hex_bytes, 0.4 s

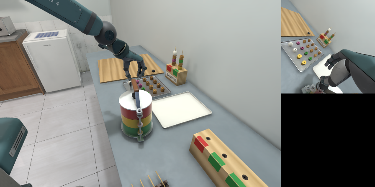R -35 325 588, 0 100 0, 83 0 55, 33, tips 15 23 124, 23 71 125, 6 71 125. Base. Camera 1382, -1 58 81, 100 2 0

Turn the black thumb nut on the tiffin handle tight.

7827EE88D801801835A77800800800800800800800800800800800800
